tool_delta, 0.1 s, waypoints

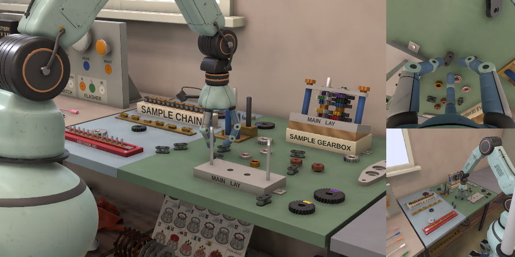R 57 429 1369, -1 100 1, 61 0 80, 33, tips 0 -24 146, 21 12 146, -21 12 146. Base. Camera 480, 0 28 96, 100 1 0

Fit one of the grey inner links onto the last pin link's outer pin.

R496502507499499501501t500500500i501501500m500500500 B500500500
